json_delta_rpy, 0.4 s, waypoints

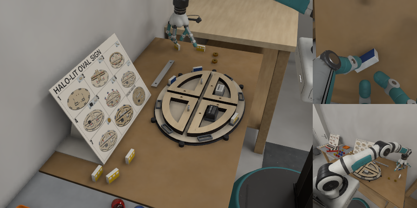R 684 -390 57, 5 -5 -100, 74 68 1, 27, tips 0 -22 147, 112 -36 129, 13 17 147, -13 17 146, -112 -36 129. Base. Camera 380 1117 786, 22 -77 -60, -96 -27 -1

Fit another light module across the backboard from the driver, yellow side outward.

{"arm": {"position": {"x": 0.5, "y": 0.0, "z": -25.6}, "rotation": {"roll": -0.5, "pitch": 0.2, "yaw": -0.5}, "thumb": {"thumb_x": 0.0, "thumb_y": -0.1, "thumb_z": 0.1}, "index": {"index_x": 0.1, "index_y": 0.0, "index_z": -0.1}, "middle": {"middle_x": 0.5, "middle_y": 0.6, "middle_z": 0.0}, "ring": {"ring_x": -0.7, "ring_y": 0.3, "ring_z": 0.0}, "little": {"little_x": -0.1, "little_y": 0.0, "little_z": -0.1}}, "base": {"forward": 0.1, "left": 0.0, "turn_left": 0.0}}
